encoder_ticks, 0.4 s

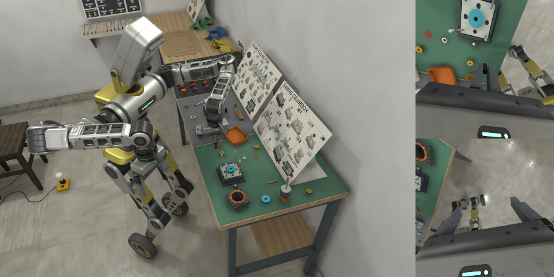R joints -19 128 34 105 -54 89 -147, 380 -309 293, 0 0 -100, 0 -100 0, 110. L joints 101 32 -98 110 -82 85 33, 389 86 134, -1 0 -100, -70 -71 0, 10. Torso joints 388. Base. Camera 890 -758 1055, -40 63 -67, 86 50 -5
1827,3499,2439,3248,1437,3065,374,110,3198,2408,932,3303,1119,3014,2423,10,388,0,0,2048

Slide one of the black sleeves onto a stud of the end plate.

1827,3499,2439,3248,1437,3065,374,110,3226,2311,969,3124,1167,3069,2347,0,388,0,0,2048
